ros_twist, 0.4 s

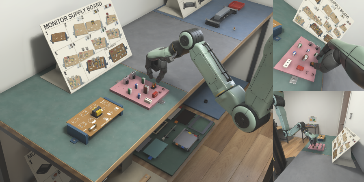R 430 -324 68, 3 -2 -100, 78 -63 4, 6, tips 19 38 149, 21 74 150, 8 52 90, -13 48 80. Camera 479 887 876, 2 -81 -59, -100 -6 6

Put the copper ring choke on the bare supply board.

twist: {linear: {x: 0.000, y: -0.001, z: -0.056}, angular: {x: 0.00, y: 0.00, z: 0.00}}
gripper: {position: 0.006}
thumb: {thumb_x: 0.000, thumb_y: 0.000, thumb_z: 0.000}
index: {index_x: 0.000, index_y: 0.000, index_z: 0.000}
middle: {middle_x: 0.000, middle_y: 0.000, middle_z: 0.000}
ring: {ring_x: 0.000, ring_y: 0.000, ring_z: 0.000}
